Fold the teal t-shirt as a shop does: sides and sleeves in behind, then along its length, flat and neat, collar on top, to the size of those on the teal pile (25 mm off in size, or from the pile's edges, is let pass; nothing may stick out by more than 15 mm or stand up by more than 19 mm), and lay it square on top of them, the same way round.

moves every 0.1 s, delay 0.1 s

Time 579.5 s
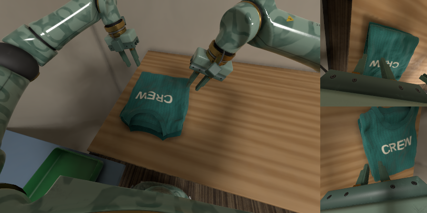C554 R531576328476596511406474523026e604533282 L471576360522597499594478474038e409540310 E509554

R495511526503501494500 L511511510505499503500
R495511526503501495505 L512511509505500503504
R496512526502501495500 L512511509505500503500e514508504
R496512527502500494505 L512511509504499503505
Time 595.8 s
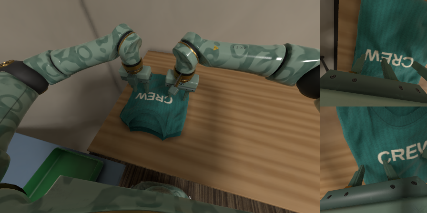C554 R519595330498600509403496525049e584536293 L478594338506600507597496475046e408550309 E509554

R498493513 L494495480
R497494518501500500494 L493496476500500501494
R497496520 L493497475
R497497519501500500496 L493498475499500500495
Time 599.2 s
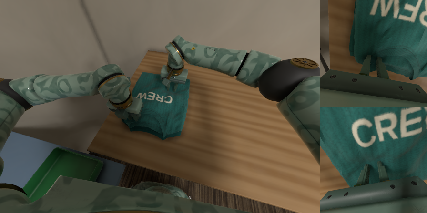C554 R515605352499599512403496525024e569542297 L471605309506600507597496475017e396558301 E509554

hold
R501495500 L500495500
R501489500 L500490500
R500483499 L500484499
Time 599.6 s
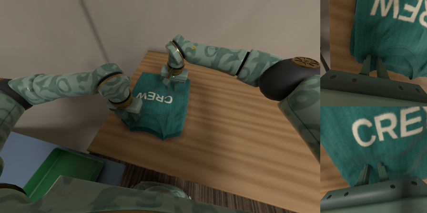C554 R516603352499599512403496525024e569542297 L471604309506600507597496475017e396558301 E509554

R500478499501500500503 L500480499
R500473499501500501503 L500475499
R501472498500500501505 L500474499500500499509
R502473496499499503500 L500475501499501498500
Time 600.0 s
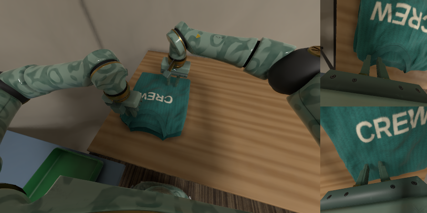C554 R516594351498599513403495525032e570536297 L471595308506600507597496475017e397553302 E509554

R502474494499499505507 L499476503498501496506
R505476491499500506500 L498477506498500496500
R507475488499500506506 L497477509497500496508
R509477485499500506500 L496478513497500496500
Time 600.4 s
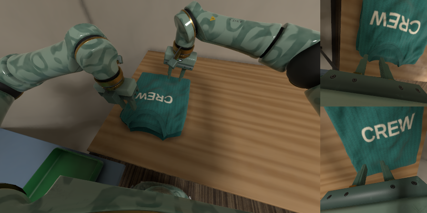C554 R517583348491599512404489524045e575531295 L470585310511599504596490474041e395549302 E509554

R511478482499499506506 L494479516497500496507
R513479479499499506500 L493480519498500496500
R515480476499500506507 L492480521498500496507
R518481474499500505500e531501486 L491482524498500496500
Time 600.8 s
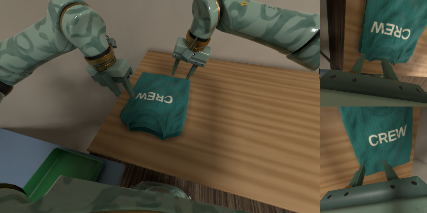C554 R522573340482598511405480524058e587528291 L468576318517599500595483475055e392545301 E509554

R519482472498500505506 L490483527497500496508
R520485469498500506500 L489484530497500496500
R521486467499499506504 L489485532498500496505
R521489469499499505500 L490489529499500496500
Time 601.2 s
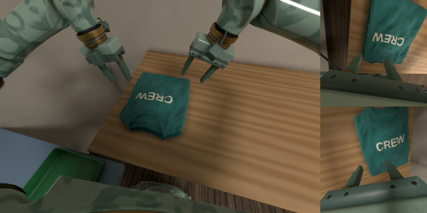C554 R530566328474596510407472524068e601529284 L463568330523597495594476476068e391541300 E509554

R518492473498500504500 L490491526499500497500
R514495480498500503500 L492494520499500498500
R510497485499499502500 L495496514
R505498492 L497499506500500499500
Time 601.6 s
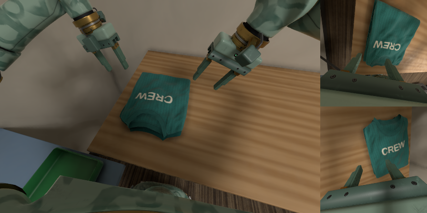C554 R537563318469594509409467524068e612530275 L459565341527596493593472476068e392538301 E509554

R501499497499500501503 L499499502500500499503
R499500499 L499500500500500500500
R500500499500500500500
hold
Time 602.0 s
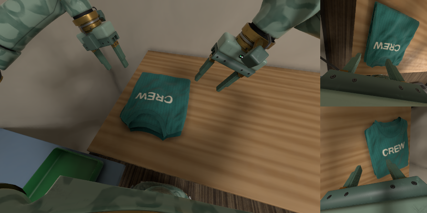C554 R538563316467594508409466524071e613530274 L459565342528596493593471476071e392538301 E509554

L500499499
hold
hold
L502502494500500500495
L504504488
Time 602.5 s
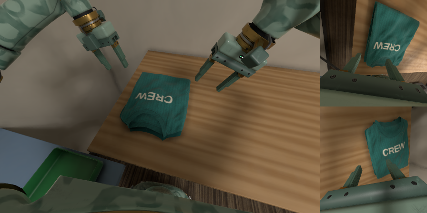C554 R538563316468594509409466524071e613530274 L459565342528596493593471476071e392538301 E509554

L505508481500500500492
L507512477500500500492
L508516474
L508518474500500500492
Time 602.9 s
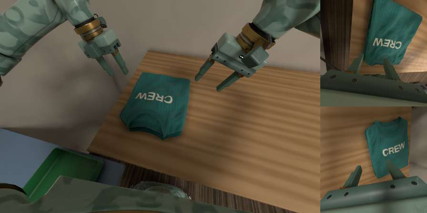C554 R538563316468594509409466524071e613530274 L461569335528596493593471476058e390541300 E509554

L507519475
L507520477500500499492
L506521480
L506522483500500500492
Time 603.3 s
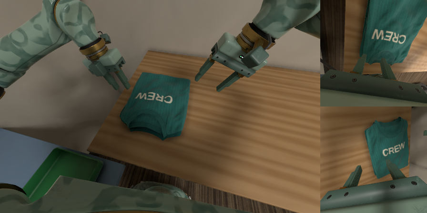C554 R538563316468594509409466524071e613530274 L464577324528596493593471476042e388547297 E509554

L505523486
L504524489499501500492
L503524493
L503524495500500499492
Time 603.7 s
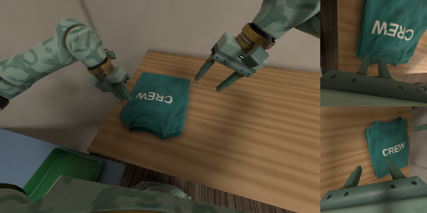C554 R538563316468594509409466524071e613530274 L467587318528596493593471476026e387553295 E509554

L502524497
L501522498500500500492
L501518499
L501513500
